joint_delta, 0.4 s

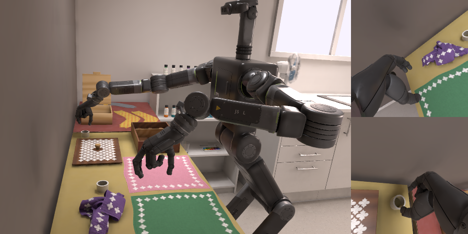R joints 64 39 -59 45 44 -55 40, 657 -457 83, -1 1 -100, 87 -50 -1, 29, tips 15 16 124, 15 77 125, 7 43 74, -10 40 66, -21 39 60. L joints 39 84 -38 117 64 -61 36, 432 396 211, 0 1 -100, -100 0 0, 67, tips 15 -6 125, 24 -87 126, 7 -88 126, -10 -40 66, -21 -39 59. Torso joints 344. Base. Camera 589 1107 587, -26 -92 -28, -96 25 7

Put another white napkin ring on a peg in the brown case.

R486476499454489539499501t500500500i500500500m500500500r500500500l500500500 L500500500499501500499501t500500500i500500500m500500500r500500500l500500500 B500500500
